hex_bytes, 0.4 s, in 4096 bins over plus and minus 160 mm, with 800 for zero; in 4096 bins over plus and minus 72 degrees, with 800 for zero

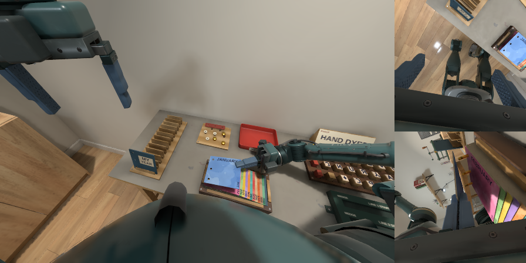R 148 423 235, -97 19 -16, 20 98 -6, 1. L -184 128 189, 0 100 0, 99 0 14, 110. Base. Head -8 47. Camera 527, 0 73 69, 100 0 0

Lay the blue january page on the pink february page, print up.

81983B807800800800FFF800800800800800800000800800800800800
